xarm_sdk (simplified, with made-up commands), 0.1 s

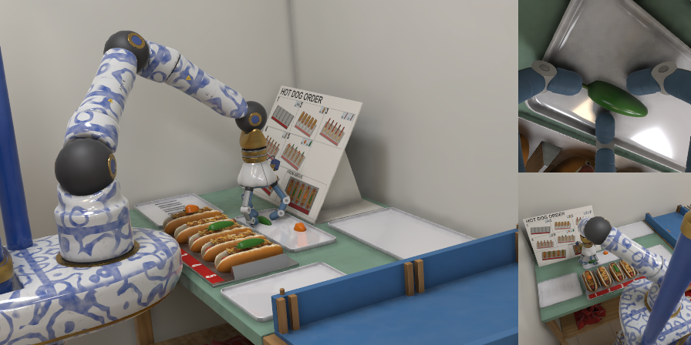R 504 207 4, 0 0 -100, 7 -100 0, 41, tips 0 -29 132, 24 14 133, -24 14 133. Base. Camera -300 -1544 609, 41 88 -24, 89 -44 -9
arm.set_servo_cartesian([504.5, 207.1, 4.3, 179.9, -0.1, 3.8])
arm.set_gripper_position(243)
arm.move_thumb(0.0, -28.6, 132.3)
arm.move_index(24.5, 13.9, 132.7)
arm.move_middle(-24.1, 14.5, 133.1)
base.move(0.0, 0.0, 0.0)

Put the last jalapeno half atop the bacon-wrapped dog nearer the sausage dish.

arm.set_servo_cartesian([504.4, 207.1, 1.3, 179.4, 0.0, 3.6])
arm.set_gripper_position(238)
arm.move_thumb(0.0, -26.7, 133.1)
arm.move_index(23.0, 13.4, 132.7)
arm.move_middle(-22.6, 13.6, 133.0)
base.move(0.0, 0.1, 0.0)
